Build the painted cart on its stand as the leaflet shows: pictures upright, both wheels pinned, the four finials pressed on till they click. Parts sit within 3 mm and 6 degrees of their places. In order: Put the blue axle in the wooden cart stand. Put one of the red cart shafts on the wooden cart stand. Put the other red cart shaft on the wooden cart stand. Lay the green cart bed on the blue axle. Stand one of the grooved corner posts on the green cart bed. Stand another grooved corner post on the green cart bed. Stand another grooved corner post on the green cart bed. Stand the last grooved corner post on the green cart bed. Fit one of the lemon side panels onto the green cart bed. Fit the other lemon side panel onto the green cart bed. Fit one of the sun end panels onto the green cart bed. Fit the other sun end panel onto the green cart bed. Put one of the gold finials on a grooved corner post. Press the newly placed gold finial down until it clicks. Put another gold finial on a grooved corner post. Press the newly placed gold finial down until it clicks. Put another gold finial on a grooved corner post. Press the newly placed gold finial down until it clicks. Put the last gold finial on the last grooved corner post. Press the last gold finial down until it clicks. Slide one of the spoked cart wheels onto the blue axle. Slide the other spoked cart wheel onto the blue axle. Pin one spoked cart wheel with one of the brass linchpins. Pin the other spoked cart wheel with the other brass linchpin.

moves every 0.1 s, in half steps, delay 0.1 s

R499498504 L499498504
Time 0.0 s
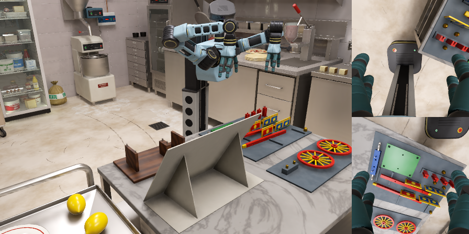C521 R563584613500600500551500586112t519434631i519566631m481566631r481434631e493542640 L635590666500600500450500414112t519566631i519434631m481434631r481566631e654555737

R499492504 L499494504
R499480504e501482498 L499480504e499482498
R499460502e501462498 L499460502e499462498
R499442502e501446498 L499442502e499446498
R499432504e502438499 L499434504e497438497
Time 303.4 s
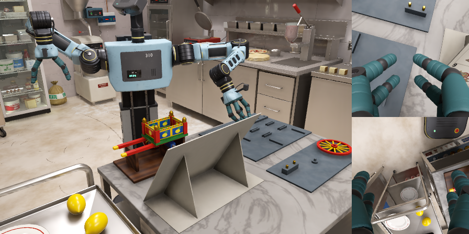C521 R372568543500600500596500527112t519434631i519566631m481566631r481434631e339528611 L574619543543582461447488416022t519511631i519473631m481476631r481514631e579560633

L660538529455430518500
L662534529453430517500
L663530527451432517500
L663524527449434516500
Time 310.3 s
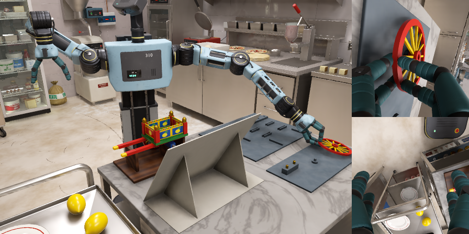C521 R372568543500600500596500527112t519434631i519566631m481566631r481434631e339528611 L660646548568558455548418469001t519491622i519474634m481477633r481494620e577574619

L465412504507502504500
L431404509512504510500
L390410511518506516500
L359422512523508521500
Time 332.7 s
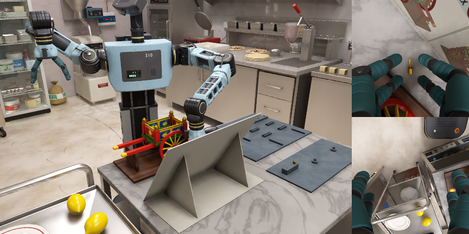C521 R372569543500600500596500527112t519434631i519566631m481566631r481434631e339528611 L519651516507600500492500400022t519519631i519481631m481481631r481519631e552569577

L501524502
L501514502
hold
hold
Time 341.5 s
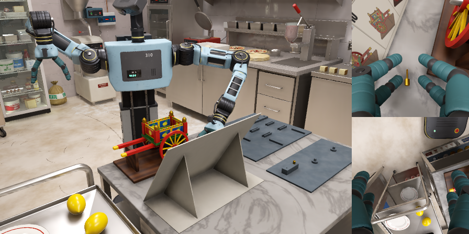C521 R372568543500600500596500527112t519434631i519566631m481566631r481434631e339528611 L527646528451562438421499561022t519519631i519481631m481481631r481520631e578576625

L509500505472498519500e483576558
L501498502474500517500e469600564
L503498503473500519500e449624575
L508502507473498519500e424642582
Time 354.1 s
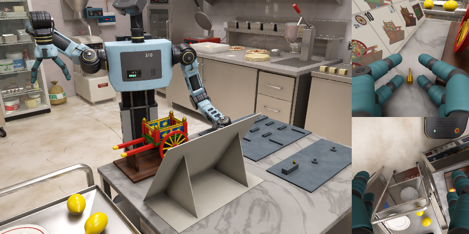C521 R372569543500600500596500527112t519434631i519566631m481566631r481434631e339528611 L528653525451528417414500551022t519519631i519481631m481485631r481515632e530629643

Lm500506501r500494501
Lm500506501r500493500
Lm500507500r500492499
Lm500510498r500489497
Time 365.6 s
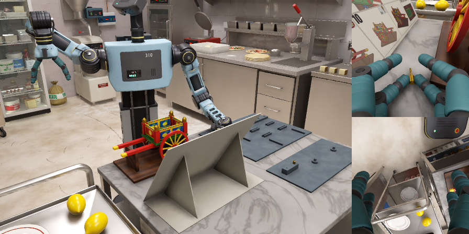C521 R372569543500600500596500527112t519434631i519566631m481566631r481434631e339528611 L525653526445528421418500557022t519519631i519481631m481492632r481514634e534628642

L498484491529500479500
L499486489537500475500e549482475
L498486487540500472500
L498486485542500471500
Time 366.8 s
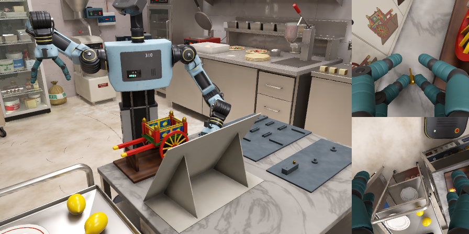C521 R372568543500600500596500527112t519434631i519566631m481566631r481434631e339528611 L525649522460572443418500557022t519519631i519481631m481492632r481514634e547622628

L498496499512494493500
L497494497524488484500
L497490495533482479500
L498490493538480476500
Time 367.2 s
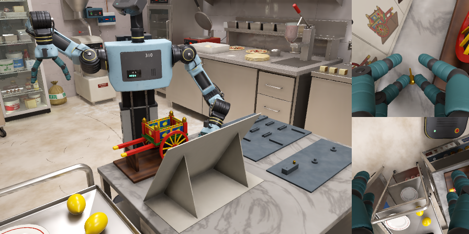C521 R372568543500600500596500527112t519434631i519566631m481566631r481434631e339528611 L524649521465578447416499555022t519519631i519481631m481492632r481514634e548621624

L498490493540480476500e490488422
L499490496542480477500
L499492496544480478500
L499492496544480478500e499464412
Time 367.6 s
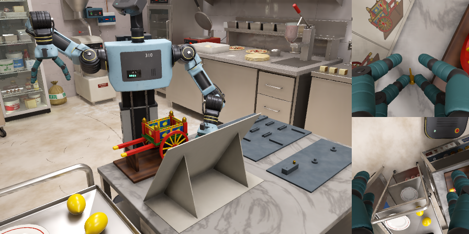C521 R372569543500600500596500527112t519434631i519566631m481566631r481434631e339528611 L524648520480591463411499545022t519519631i519481631m481492632r481514634e546619612

L500494494544480480500e510450411
L502494494544480480500e513440412
L504496495545478482500e509436415
L505498497546478485500e500434416
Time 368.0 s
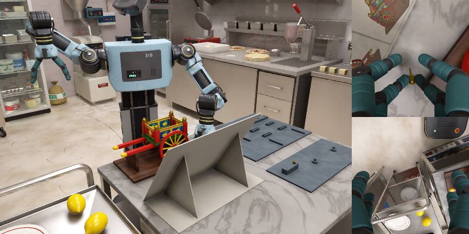C521 R372569543500600500596500527112t519434631i519566631m481566631r481434631e339528611 L524648520494599484406500535022t519519631i519481631m481492632r481514634e547611598

L505500497546480486500e491432418
L505500497543480488500e485434425
L504498499532486491500
hold
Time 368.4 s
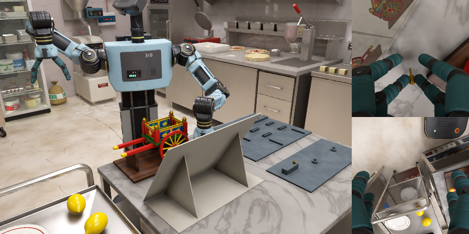C521 R372569543500600500596500527112t519434631i519566631m481566631r481434631e339528611 L525649519502600509403499525022t519519631i519481631m481492632r481514634e546601587

L504496501
hold
hold
hold
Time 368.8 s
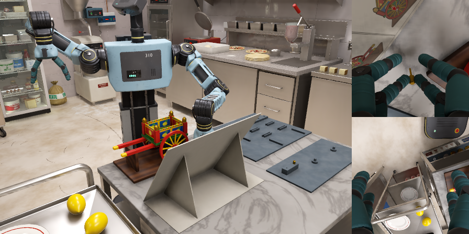C521 R372569543500600500596500527112t519434631i519566631m481566631r481434631e339528611 L525648519503599514403500522022t519519631i519481631m481492632r481514634e545600585

L499478502499492502500e507488496
L498456501499484504500e516476494
L494438500500472506500e520464489
L490430499502464509500e519460487
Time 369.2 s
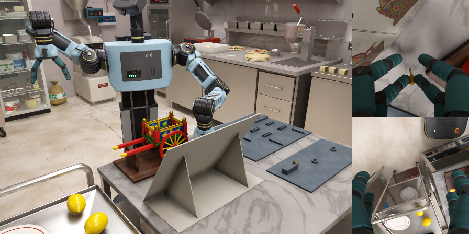C521 R372569543500600500596500527112t519434631i519566631m481566631r481434631e339528611 L525645519501599514402499518022t519519631i519481631m481492632r481514634e547597585

L482428497503460511500e513460483
L477428493505456512500e508458481
L469432491505456512500e502460480
L464436489505454512500e498462479
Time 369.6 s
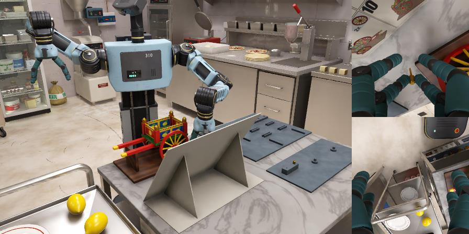C521 R372569543500600500596500527112t519434631i519566631m481566631r481434631e339528611 L522634518493599515400494496022t519519631i519481631m481492632r481514634e549591582

L457440489505454510500e494462477
L451444488507454511500e492460477
L445454488507454511500e488464476
L439464486509454511500e484470476
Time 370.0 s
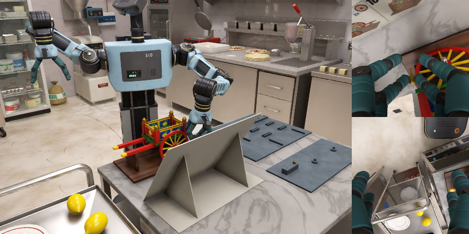C521 R372569543500600500596500527112t519434631i519566631m481566631r481434631e339528611 L515625516484598515405489472022t519519631i519481631m481492632r481514634e548585579

L435482487510456509500
L437500488510458509500
L448526491508464509500
L464544496505470506500
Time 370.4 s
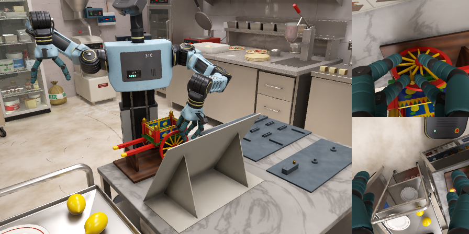C521 R372569543500600500596500527112t519434631i519566631m481566631r481434631e339528611 L505622514476596515415487449022t519519631i519481631m481492632r481514634e544584576

L480540498
L491524502501490502500
hold
hold
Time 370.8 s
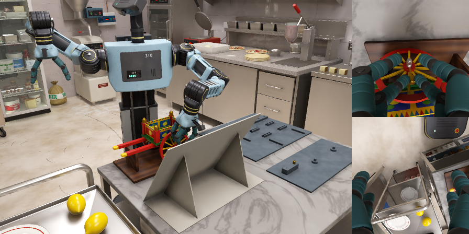C521 R372569543500600500596500527112t519434631i519566631m481566631r481434631e339528611 L501628513472595514421486441022t519519631i519481631m481492632r481514634e543586576

hold
L503504503
L503508503
L503510503
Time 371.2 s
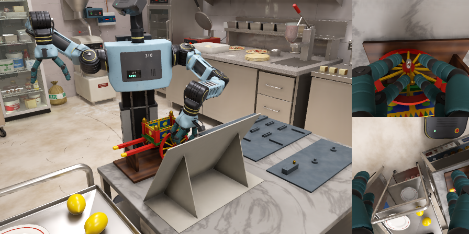C521 R372569543500600500596500527112t519434631i519566631m481566631r481434631e339528611 L501628513472595514421486440022t519519631i519481631m481492632r481514634e543586576

L503508503
L501506502
L501506502
L501506502
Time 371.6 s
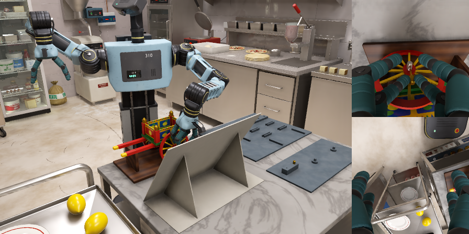C521 R372569543500600500596500527112t519434631i519566631m481566631r481434631e339528611 L501630513472595514421486440022t519519631i519481631m481492632r481514634e543587576

L501508502
L501510502
L501510502
hold
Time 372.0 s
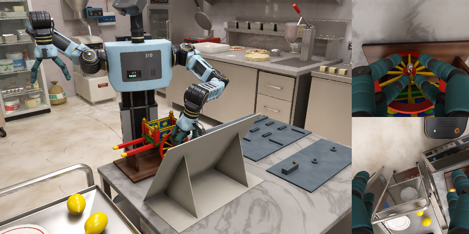C521 R372569543500600500596500527112t519434631i519566631m481566631r481434631e339528611 L501631513472595514421486440022t519519631i519481631m481492632r481514634e543587577

hold
hold
L501500502
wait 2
L501500502
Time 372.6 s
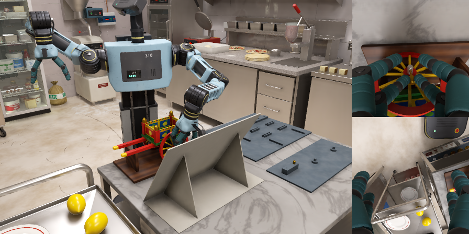C521 R372569543500600500596500527112t519434631i519566631m481566631r481434631e339528611 L501632513472595514421486440022t519519631i519481631m481492632r481514634e543588577

L501502502502500499500
L502506501506500495500
L500510500506500493500
L498512499507500492500
L499514502507500492500
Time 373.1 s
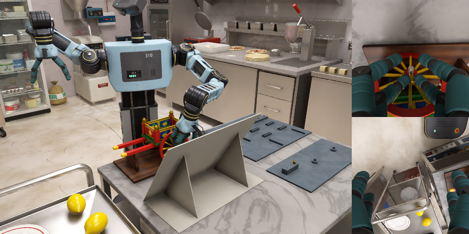C521 R372569543500600500596500527112t519434631i519566631m481566631r481434631e339528611 L501633513474595517421489440022t519519631i519481631m481492632r481514634e541587575

L499512502504500493500
hold
hold
L503500503501500498500
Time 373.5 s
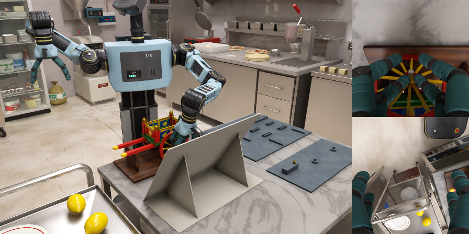C521 R372569543500600500596500527112t519434631i519566631m481566631r481434631e339528611 L501635513478595519420493440022t519519631i519481631m481493632r481514634e539587574

hold
L501500502
Lm500499499
Lm500494499r500508500
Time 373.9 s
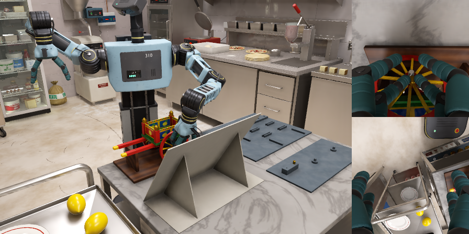C521 R372569543500600500596500527112t519434631i519566631m481566631r481434631e339528611 L501635513478596520420494440022t519519631i519481631m481493632r481514634e539587574

Lm500494499
Lm500494499r500508500
Lm500492500r500504499
Lm500492500r500500498
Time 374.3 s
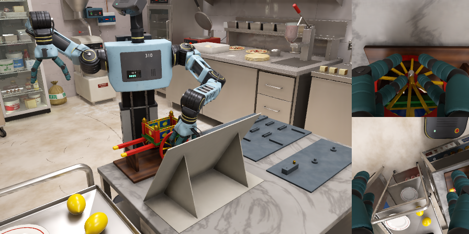C521 R372569543500600500596500527112t519434631i519566631m481566631r481434631e339528611 L501635513478596520420494440022t519519631i519481631m481487630r481521634e539587574

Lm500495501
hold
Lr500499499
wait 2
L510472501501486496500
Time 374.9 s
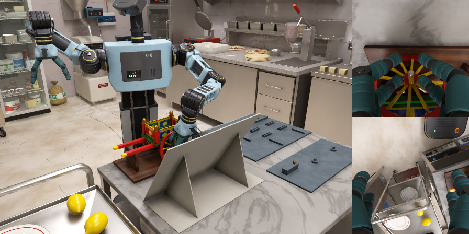C521 R372569543500600500596500527112t519434631i519566631m481566631r481434631e339528611 L501635513478596520420494440022t519519631i519481631m481481631r481519631e539587574

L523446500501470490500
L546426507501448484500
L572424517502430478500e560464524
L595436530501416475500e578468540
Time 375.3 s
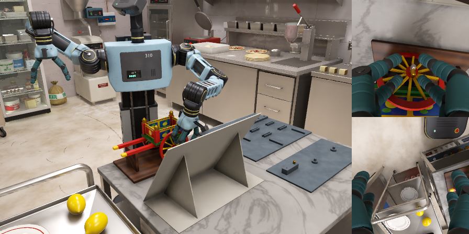C521 R372569543500600500596500527112t519434631i519566631m481566631r481434631e339528611 L507626513481597516435500424022t519519631i519481631m481481631r481519631e544583576

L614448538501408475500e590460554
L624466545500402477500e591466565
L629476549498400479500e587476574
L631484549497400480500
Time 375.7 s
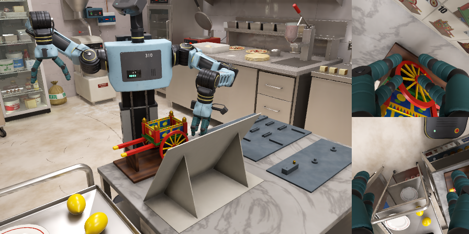C521 R372569543500600500596500527112t519434631i519566631m481566631r481434631e339528611 L525619519488599507481505402022t519519631i519481631m481481631r481519631e559578585

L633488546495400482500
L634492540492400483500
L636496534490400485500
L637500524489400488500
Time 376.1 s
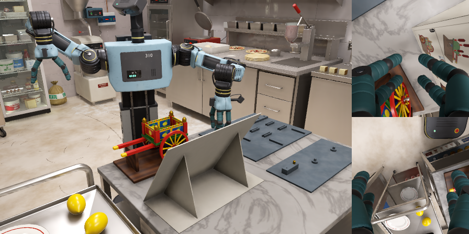C521 R372568543500600500596500527112t519434631i519566631m481566631r481434631e339528611 L546618524496600499534500406022t519519631i519481631m481481631r481519631e569577598

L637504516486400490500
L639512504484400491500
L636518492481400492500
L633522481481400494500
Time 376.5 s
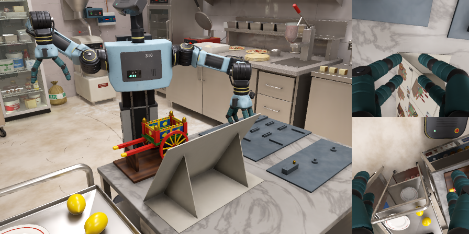C521 R372568543500600500596500527112t519434631i519566631m481566631r481434631e339528611 L567619525503599491578492438022t519519631i519481631m481481631r481519631e573576606

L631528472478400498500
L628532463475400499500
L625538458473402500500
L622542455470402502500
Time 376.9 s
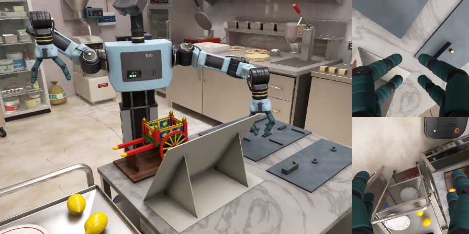C521 R372568543500600500596500527112t519434631i519566631m481566631r481434631e339528611 L587624520511598483598487488022t519519631i519481631m481481631r481519631e572577605

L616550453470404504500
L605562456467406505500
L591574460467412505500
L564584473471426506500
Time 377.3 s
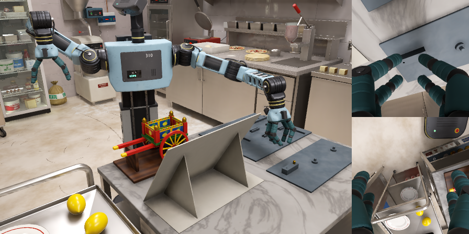C521 R372568543500600500596500527112t519434631i519566631m481566631r481434631e339528611 L605633512518595475592493539022t519519631i519481631m481481631r481519631e568580598

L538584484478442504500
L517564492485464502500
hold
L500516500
